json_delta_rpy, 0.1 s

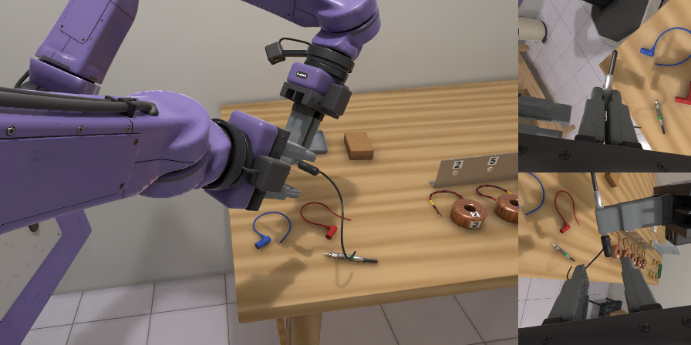R 454 138 219, 55 61 -57, 38 42 82, 40. L 448 209 200, -37 -41 -83, 54 64 -55, 9. Camera 450 -255 494, -9 81 -57, 100 8 -4

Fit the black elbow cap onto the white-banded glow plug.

{"right": {"position": {"x": -10.5, "y": -11.2, "z": 10.3}}, "left": {"position": {"x": 1.4, "y": 21.0, "z": 1.8}, "rotation": {"roll": 2.8, "pitch": -0.9, "yaw": 2.0}, "grip": 0.00}}
